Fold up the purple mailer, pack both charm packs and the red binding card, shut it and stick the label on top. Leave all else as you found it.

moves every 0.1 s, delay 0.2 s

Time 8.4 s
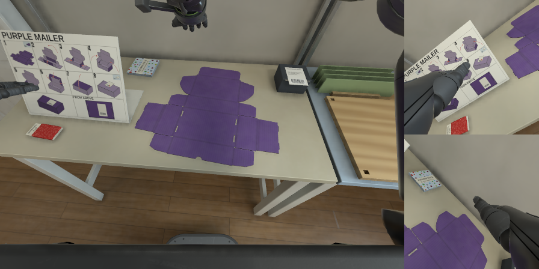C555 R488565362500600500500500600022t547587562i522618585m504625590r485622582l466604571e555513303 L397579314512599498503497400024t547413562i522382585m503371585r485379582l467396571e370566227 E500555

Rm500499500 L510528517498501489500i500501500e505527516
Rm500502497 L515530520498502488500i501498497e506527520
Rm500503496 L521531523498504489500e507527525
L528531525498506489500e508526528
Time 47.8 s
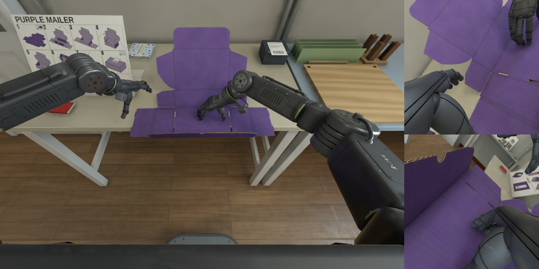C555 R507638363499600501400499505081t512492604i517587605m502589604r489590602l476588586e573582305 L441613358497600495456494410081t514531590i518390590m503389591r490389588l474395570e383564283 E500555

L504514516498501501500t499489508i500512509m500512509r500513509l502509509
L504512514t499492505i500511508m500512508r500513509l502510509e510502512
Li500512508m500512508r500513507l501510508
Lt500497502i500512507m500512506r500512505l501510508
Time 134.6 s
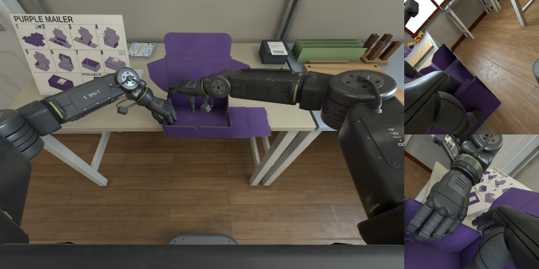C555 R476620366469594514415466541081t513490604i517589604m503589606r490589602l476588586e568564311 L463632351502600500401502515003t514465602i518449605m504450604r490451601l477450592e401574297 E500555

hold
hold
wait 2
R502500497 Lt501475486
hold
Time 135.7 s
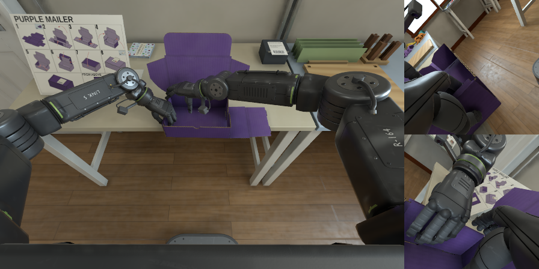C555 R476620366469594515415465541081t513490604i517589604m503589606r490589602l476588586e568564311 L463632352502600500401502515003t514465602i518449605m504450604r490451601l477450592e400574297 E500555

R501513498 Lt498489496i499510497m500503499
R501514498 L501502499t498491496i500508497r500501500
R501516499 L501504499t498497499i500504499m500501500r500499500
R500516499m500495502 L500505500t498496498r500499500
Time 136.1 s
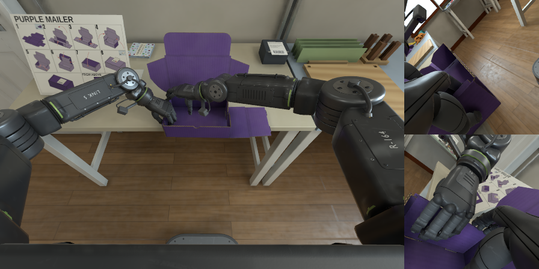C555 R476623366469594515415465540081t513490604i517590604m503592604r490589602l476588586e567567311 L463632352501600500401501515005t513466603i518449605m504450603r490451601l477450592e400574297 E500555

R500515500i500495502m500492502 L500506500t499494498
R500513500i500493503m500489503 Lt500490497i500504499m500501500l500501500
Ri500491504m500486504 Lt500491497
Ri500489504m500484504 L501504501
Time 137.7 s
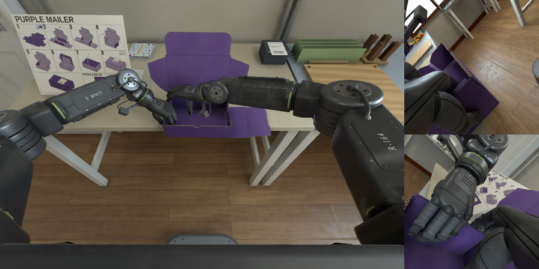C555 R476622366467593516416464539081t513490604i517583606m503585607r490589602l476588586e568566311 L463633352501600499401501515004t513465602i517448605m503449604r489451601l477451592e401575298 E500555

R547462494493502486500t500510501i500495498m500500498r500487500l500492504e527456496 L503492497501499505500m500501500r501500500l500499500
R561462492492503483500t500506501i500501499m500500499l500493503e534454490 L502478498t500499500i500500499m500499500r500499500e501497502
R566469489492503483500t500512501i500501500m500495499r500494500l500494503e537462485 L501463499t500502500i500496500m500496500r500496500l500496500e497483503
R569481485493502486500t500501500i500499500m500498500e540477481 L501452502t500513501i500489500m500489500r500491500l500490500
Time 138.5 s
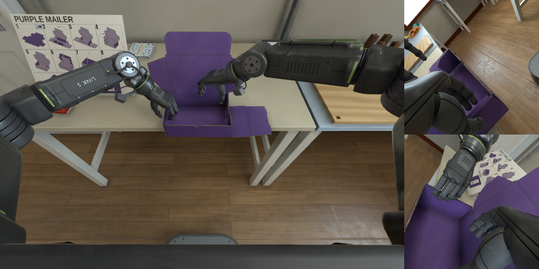C555 R510608360493600504412492546060t513502605i517575606m503574605r490575602l476577591e592547301 L465617353493600501401493512024t512477604i517440605m504442604r490444602l477442592e401565300 E500555

R575511477496501494500t500502500i500499500m500499500 L542516524500486496500t500518500i500483500m500483500r500486500l500485499
R572514477497501495500t500497500m500502500 L530538517t500519500i500483500m500482500r500485500l500486497
R569517477 L519557511501499499500t500519499i500483499m500481500r500482500l500488496
R565523478e529514463 L510558505t501514499i500490499m500487500l499490495
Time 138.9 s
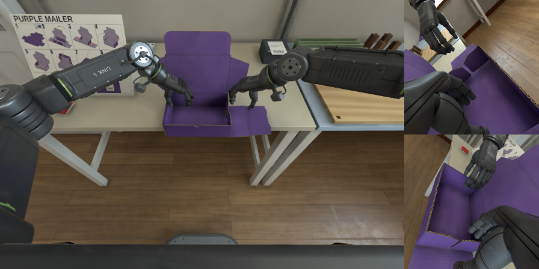C555 R536610353501600500412501548047t513512605i517571606m503571605r490575602l476577591e607547288 L479617362499600499400499493055t512493605i517425606m504426605r490429603l477425592e412568306 E500555

R562530479500498501500e524516464 L504546501i500494499r500491499l499493496
R557542480501496503500 L501531499r500495499
R552553480503494507500 L500522498t500501500
R545561479505492512500 L499513499r500498500
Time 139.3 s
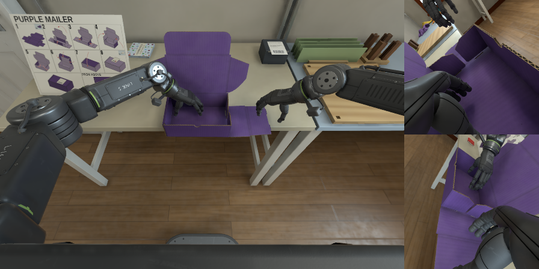C555 R558619346501600499412502548056t513505605i517574605m503574605r490575602l476577591e616553275 L483635365500600499400499493081t513510604i518411604m504411606r490413602l477416588e419576306 E500555

R537566479508491517500
R521570484509493520500
R503570490510497519500e487558498 Lt500499500i500501500m500498500
R475556497508500515500e483555500 Lt500494502i500503501m499500500
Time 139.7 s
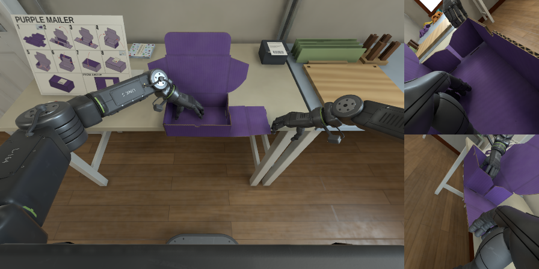C555 R573640340486599505409485539057t513505605i517574605m503575605r490575602l476577591e618566269 L483638366502600501400502493081t513510603i518411604m504410604r490411602l477415587e419578307 E500555

R456536501505502509500e483545500 Lt500489503i500505502m499501501
R459516503e488527501 Lt500487503i500505502m499504502
R475505503501502501500 Lt500489502
Lt500492502i500502501m499503502
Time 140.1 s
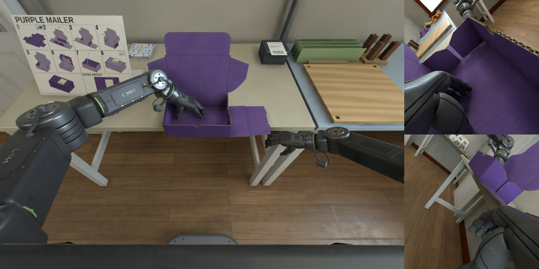C555 R565658339469594512413467536057t513505605i517574605m503575605r490575602l476577591e613582269 L483638366501600501400501493081t513509604i517413605m504410603r490411602l477415587e419578307 E500555

Lt500496501i500501500
Lt500497501i500499500m499502502
Lt500498501
Lt500499500i500497499
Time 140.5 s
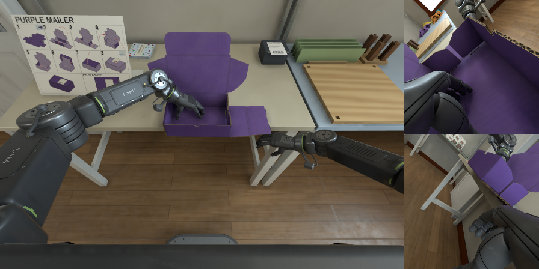C555 R561658339469594513414466538057t513505605i517574605m503575605r490575602l476577591e612583269 L483638366501600501400501493081t513508604i517415606m504411604r490411602l477415587e419578307 E500555

R499499501 Lm499501501
R498499501 Lt499500500
hold
R499500501 Lm499500501
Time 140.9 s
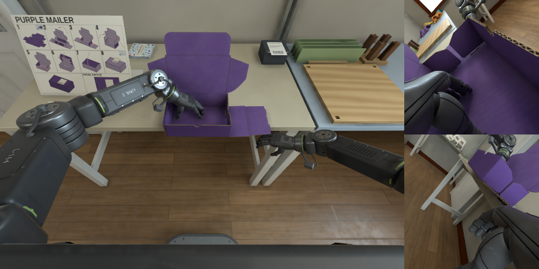C555 R561658339469594513414466537057t513505605i517574605m503575605r490575602l476577591e612583269 L483638366502600501400502493081t513509604i517414605m504411604r490411602l477414587e419578307 E500555

hold
hold
hold
R504486500500499501500
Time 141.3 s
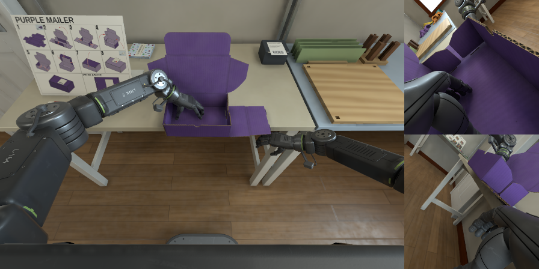C555 R561658340469594513414466537057t513505605i517574605m503575605r490575602l476577591e612584269 L483638366501600501400502493081t513509604i517414605m504411604r490411602l477414587e419578307 E500555

R508471501501498502500e508492490
R509456503501498503500e512486486
R505450504501499503500
R499445507501498503500
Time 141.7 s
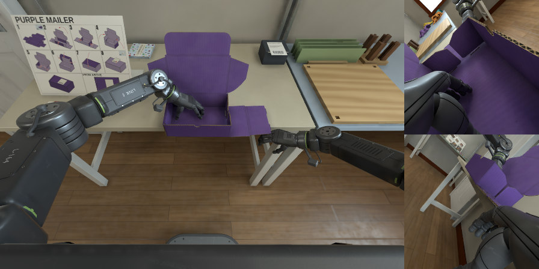C555 R563651340467593514414464536057t513505605i517574605m503574605r490575602l476577591e615581267 L483638366501600501400501493081t513509604i517414605m504411604r490411602l477414587e419578307 E500555

R493442509501497503500 Li500497499
R481439511500495501500
R468437512499493499500
R453441513498491496500
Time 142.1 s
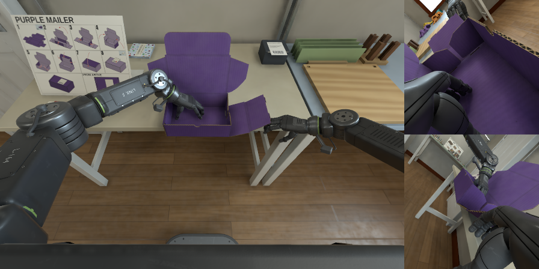C555 R561631343464592514414462533056t513505605i517574605m503574605r490575602l476577591e618574266 L483638366501600501400501493081t513509604i517413605m504411604r490411602l477414587e419578307 E500555

R444449514498489494500e485487537
R438463514498488492500e477489546
R436475514498487491500
R439489512498488490500
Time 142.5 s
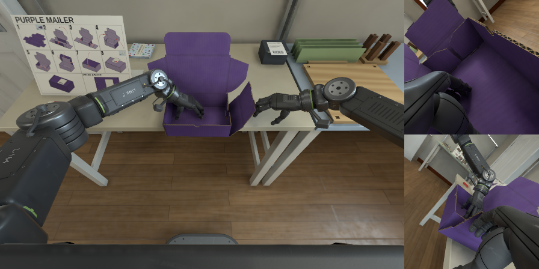C555 R544613347469595508408468523056t513505605i517574605m503574605r490575602l476577591e614569277 L483638366501600501400501493081t513509604i517412605m504411604r490411602l477414587e419578307 E500555

R445499510499488491500
R456508507500491493500
R467514504500493495500 Lt500498501i500501501m499501502
R476518503500495496500i500504500 Lt500497501
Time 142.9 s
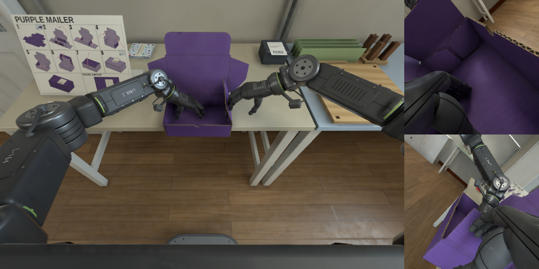C555 R525611351479598502403479510055t513505605i517571605m503574605r490575602l476577591e602569292 L483638365501600501400501493081t513509604i517412605m504411604r490411602l477414587e419578307 E500555

R482521502500496495500m500502501 Lt500498501
R486523501500496494500i501506500e484502512
R490523501500497491500 Lt500499500
R492522501500497487500i500501500 Li500499500
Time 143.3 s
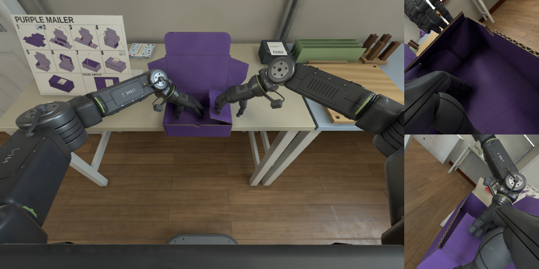C555 R518618351486599500401486503057t513505605i518575605m503574605r490575602l476577591e595571297 L483638365502600501400502493081t513509604i517413605m504410604r490411602l477414587e419578307 E500555

R494522501500498481500i500499500 Lt499500500
R497520501500498476500m500501500 Lt500500501
R501518501500499473500
R505516501500500472500i500499500
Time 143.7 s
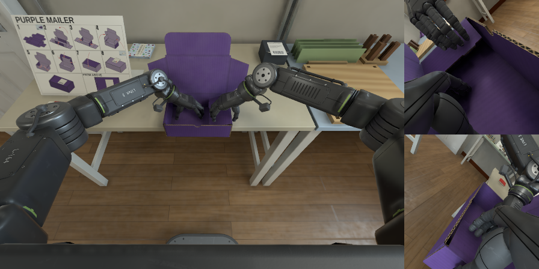C555 R517625352504600500400504501058t513505605i518575605m503576606r490575602l476577591e589569302 L483638365502600501400502493081t513509604i517412604m504410604r490411602l476413587e419578307 E500555

R507513500500501474500m500499500
R506509500500501482500
R504504500500500490500m500498500
hold
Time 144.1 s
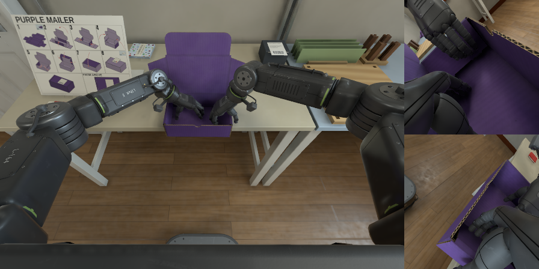C555 R519630352533594500406533501058t513505605i518575605m503576605r490575602l476577591e582565307 L484638365502600501400502493081t513509603i517412604m504410604r490411602l476413587e419578307 E500555

hold
hold
R505502500500500502500i499499500m500498500 Lm499501501
R509503500500500504500t500501500m500499500r500497500l500497501
R512504500500498507500t500503500i499500500m500500499r500495500l500496501
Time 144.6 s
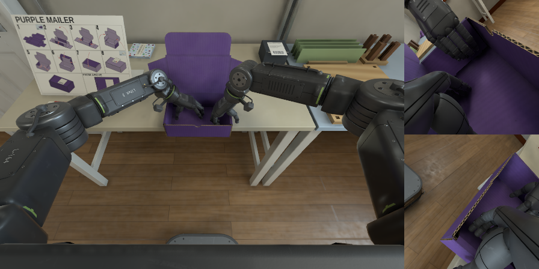C555 R520630352536593500407536501058t513505605i518575605m503575605r490575602l476577591e581564307 L484638365502600501400502493081t513509603i517412604m504410604r490411602l476413587e419578307 E500555

R512503501500497508500i500499500m500500499r500495500l500495500
R510502501500496508500t500503500i500499500m500499500r500498500l500496500
R508501501500496509500t500505499i500499500r499500500l500497499e510504494 L499508499499500502500
R505501500500496510500t500505500l500498500
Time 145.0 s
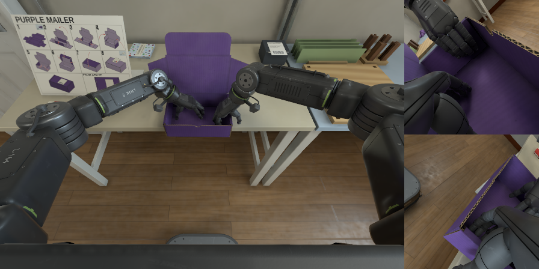C555 R523631352529596500404529499056t513507605i517576605m503576605r490572602l477571592e585567305 L484638365502600501400502493081t513509603i517412604m504410604r490411602l476413587e419578307 E500555

R503501500500497511500t500505500i500495501m500497500r500499500l500502500
R501502500499499510500
R499502500499499509500t500504499i500492500m500495499l501500500
R496502500499497508500m500496500r500499500l500497500
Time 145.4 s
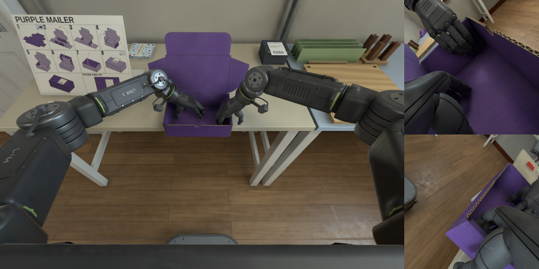C555 R524631352517599501402517495051t513512605i517576605m503576605r489573602l477571592e588568302 L484638365502600501400502493081t513509603i517412604m504410604r490411602l476413586e419578307 E500555

R494502499500494507500t500504500i500493500m500496500r500499500
R495501499500495505500t500504500i500494500m500496500l500497500
Ri500494500m500496500r500499500l500497500
Rt500504500i501494500m500496500r500499500l500496500
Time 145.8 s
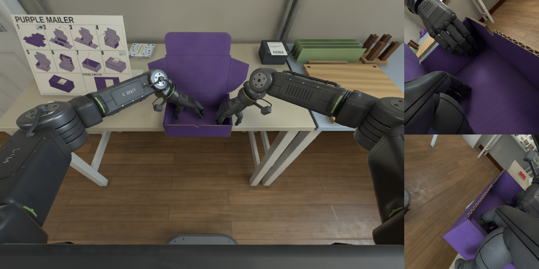C555 R522632352508600501401508490042t513516604i517571605m503571605r490572602l477569592e588571302 L483638365502600501400502493081t513509603i517412604m504410604r490411602l476413586e419578307 E500555

Rt500503499i501494499m500497500
Rt500503500i501494500m500497500r500499500l500497500
Rt500503500i500494500m500497500l500497500
Rt500503500i500494500m500497500r500499500
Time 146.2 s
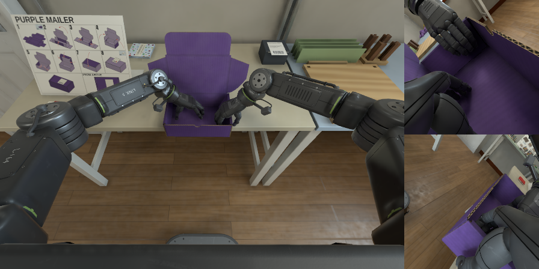C555 R522632352507600501401507489034t513521604i517567605m503567605r490571602l477565592e588571302 L484638365502600501400502493081t513509603i517412604m504410604r490411602l476413586e419578307 E500555

Rt500503499i500494499m500497499r500499500l500497500
Rt500503499i500493499m500496500l500497500
Rr500499500
hold
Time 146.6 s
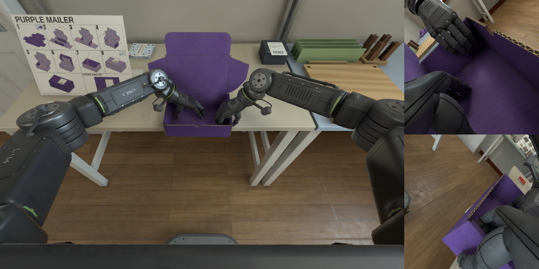C555 R522632352507600501401507489027t514525603i517565605m503564605r490570602l477560592e588571302 L484638365502600501400502493081t513509603i517412604m504410604r490411602l476413586e420578307 E500555

hold
Rr500499500
hold
hold
Rr500499500
hold
hold
Rr500499500
hold
hold
hold
Rr500499500
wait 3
Rr500499500
hold
Rt500501500i500494499m500498499l500499500
hold
hold
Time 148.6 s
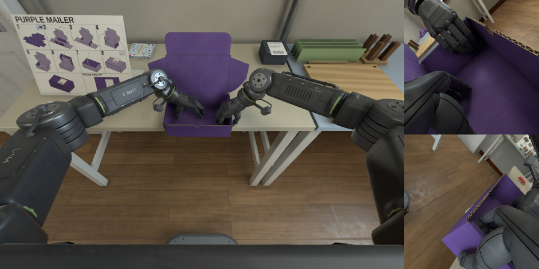C555 R521632352507600501401507489025t514525603i517564605m503563605r490566602l477560592e588571302 L484638365502600501400502493081t513509603i517412604m504410604r490411602l476413586e420578307 E500555

Rm500498500r500499500l500499500
Rt500502500i500494500m500498500
Rt500503499i500493499m500497500
Rt500505499i500492499r500499500l500499500
R501500500500500501500t500506498i500491498m500496499
R502500500499500505500t500507498m500496499r500498500
R503500501499500509500t500508498i500490498m500495499l500499500
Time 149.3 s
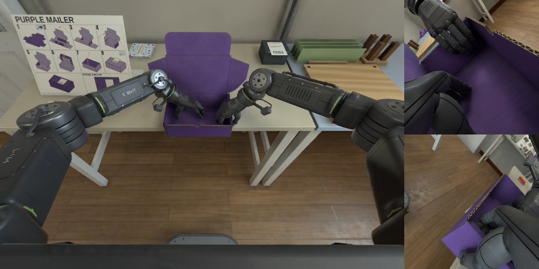C555 R521632352507600501401507489022t514527603i518562605m503561605r490565602l477558592e588571302 L484638365502600501400502493081t513509603i517412604m504410604r490411602l476413586e420578307 E500555

R504500501498500512500t500509497r500498500
R504500500498500514500t501510497i500489498r500498500
R504500500498500514500t501511497i500488498m500494499r500498500
R503500500499500512500t501511496m500494498r500498500l500499500
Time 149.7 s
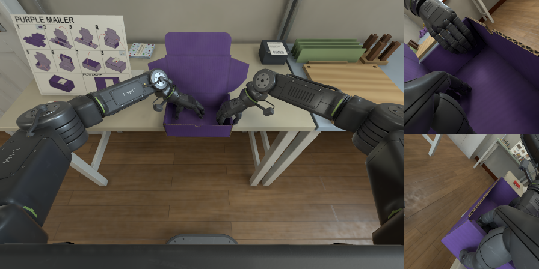C555 R522632352496600500401496489020t514529603i518562605m503561605r490563602l477557592e590575300 L484638365502600501400502493081t513509603i517412604m504410604r490411602l476413586e419578307 E500555

R502500500499500508500t501512496i499486497m501493498r500498500
Rt501513495i499485496m501492497r500498500l500498500
R501500500500500502500t501514495i499484496r500497500
Rt501515494m500491497
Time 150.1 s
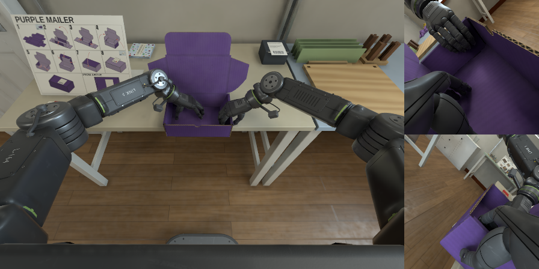C555 R522632352484599498402484489018t514530602i518561606m503560605r490560602l477556592e591578298 L483638365502600501400502493081t513509603i517412604m504410604r490411602l476413586e419578307 E500555

Rt501516493i500483495r500497499
Rt501518493m500491497r500497499
hold
Rt501517494i499485496m500492498
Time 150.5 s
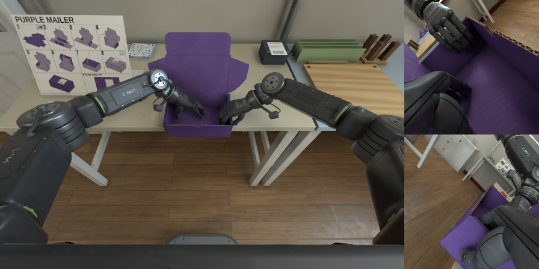C555 R522632352483599498402483489017t514530602i518561606m503560605r490558602l477555592e591578297 L484638365502600501400502493081t513509603i517412604m504410604r490411602l476413586e419578307 E500555

R500500500500500496500t500507498i499494499m500497499r500499500
R499501500501500489500t500499500i500501500m500501500r500501500l500501500
R496503500502500480500m500502500e491480513
R495505499503500473500t499497501i500497500m500499500e485475518
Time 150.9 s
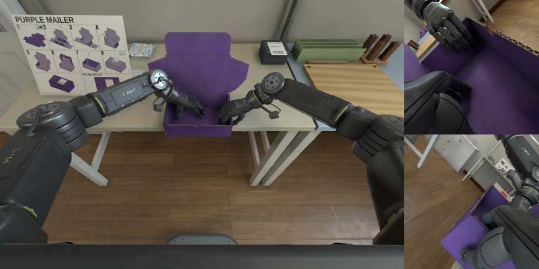C555 R522632352485599498402485489017t514530603i517561606m503559605r490558602l477555592e591577298 L483638366502600501400502493081t513509603i517412604m504410604r490411602l476413586e419578307 E500555

R496504500503500477500t500512497i500489498m501494499r500499500
Rt502525489i499482495m501490497r500497500
Rt504533483i499479494m501489497r500496499
Ri499480494r500496499
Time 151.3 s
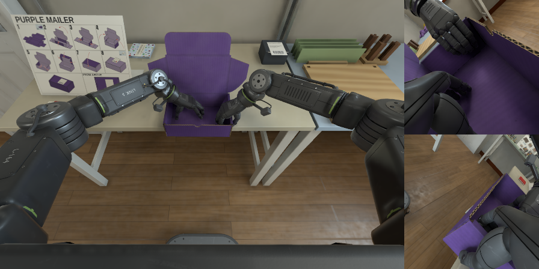C555 R522633352513599502401513489019t513528604i518561605m503560605r490558602l477556592e587570303 L484638366502600501400502493081t513509603i517412604m504410604r490411602l476413586e420578307 E500555

Rm500490497l500499500
hold
R498500500499500505500t503526485i500486496m500494498r500498500l500497500
R498499500499500510500i500486495 Lt500499501
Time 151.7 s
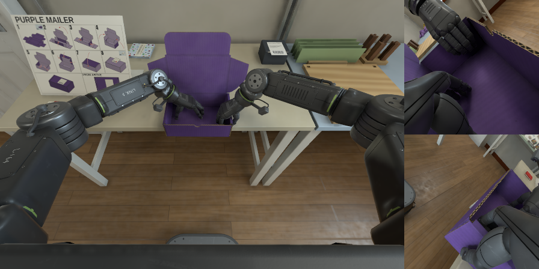C555 R522633352514599502402514489004t514536602i517553604m504552603r490554601l477556592e586570303 L483638366502600501400502493081t513510603i517412605m504411604r490411602l476413586e419578307 E500555

R500498500498500516500r500498500
R500498500498500519500
R500497500497499521500r500498500
R501496500498500521500
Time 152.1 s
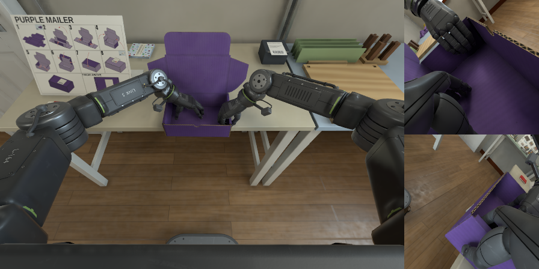C555 R522633352502600500401502489004t514536602i518553604m504552604r490552601l477553592e589573300 L483638365502600501400502493081t512510603i517412605m504412604r490411602l476413586e419578307 E500555

R500495500499500516500r500498500
hold
R498495501500500504500
Rt502524486i499485494m500494497r500497499
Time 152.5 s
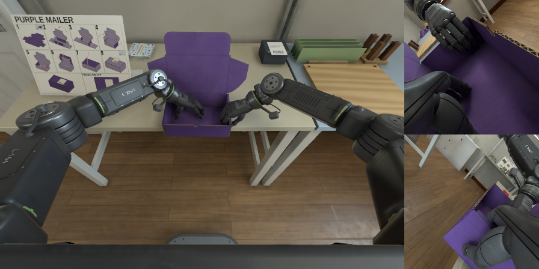C555 R522633351482598498402482489003t514537602i518553605m504552604r490552601l477553592e591578297 L483638365502600501400502493081t512510603i517412605m504412604r490411602l476413586e419578306 E500555

hold
R498496500
hold
R498496500500500501500
R496496500501500493500 L500500500t501500500i500499500m499499501r500499500
R494496500502500483500e493480513 L501489502499499502500t500499500r500499500
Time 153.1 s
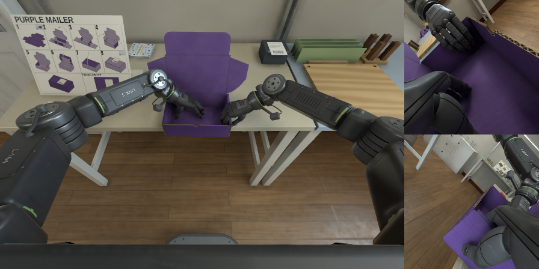C555 R522633351481598498403480489003t514537602i517553605m503552604r490551601l477553592e591579297 L483638365502600501400502493081t512510603i517412605m504412604r490411602l476413586e419578306 E500555

R494496500502500482500 L505465502500496500500m499499501r499500500
L508439500501492495500t500500501r500501500
Rt501522487m500493497 L517438496502486489500t500501500
Rt500517491i500487496m500494498 L526457495504482482500
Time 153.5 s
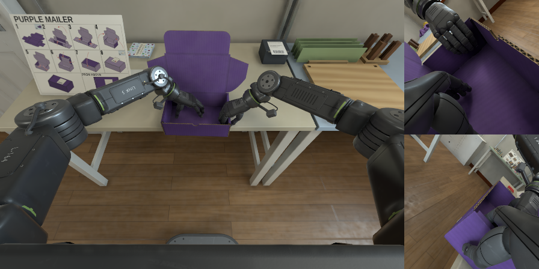C556 R522632351498600499401498489003t514537601i517554605m503553604r490551601l477553592e590573299 L485628365502600501401503489081t512510603i517412605m503411605r489410602l476413586e417573306 E500555

Rt499513494i500490497m500495498r500498500 L541482499505479478500
L552498503506480477500
Rt500514493 L554506503505486482500
Rt500517492i499488496m501494497l500498500 L547510500
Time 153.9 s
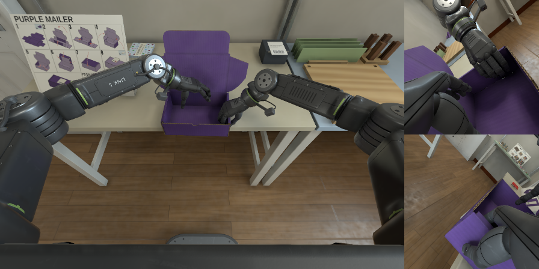C555 R522632351498600500401498489004t514537602i518554605m503553604r489551601l477553592e590573300 L495617366520598508407522471081t513510603i517412605m503411605r490411602l476413586e413573305 E500555

L531508499502497496500
hold
Rm500494498r501497499 L504502498
hold
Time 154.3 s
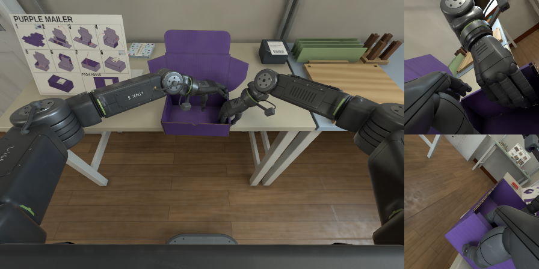C555 R522632351498600499401498489004t514537602i517554605m504552604r489551602l477551592e590573299 L510620367531594513413534463081t513510603i517412605m503411605r490411602l476413586e419576307 E500555

hold
L500500499
hold
R500499498
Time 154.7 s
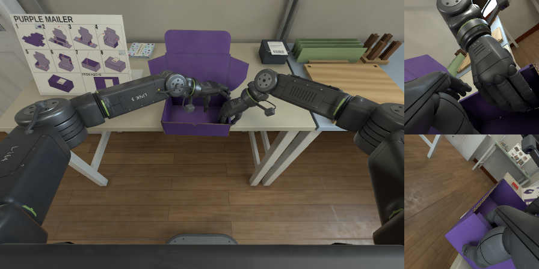C555 R522632351498600499401498489004t514537602i517554605m503552604r490551601l477551592e590573299 L511621367531594514414534463081t513510603i517412605m503411605r490411602l476413586e420576307 E500555

hold
R501499497
hold
hold
hold
